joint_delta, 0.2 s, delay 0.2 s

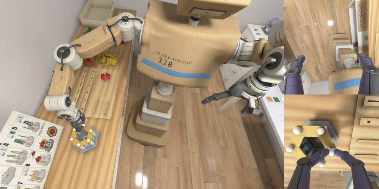R joints 72 49 -89 66 -74 -6 -83, 412 -445 145, 0 0 -100, -99 -17 0, 9, tips 0 -14 146, 0 13 146. L joints 146 24 -102 111 -83 52 -96, 294 183 533, 0 0 -100, 0 -100 0, 126, tips 0 75 146, 0 -74 147. Torso joints 663. Base. Camera 586 -105 972, -50 -5 -86, -23 97 8

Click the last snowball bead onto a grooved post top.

R492496498491511500494491t500515493i500483493 L500499500499500500500500 B500500500
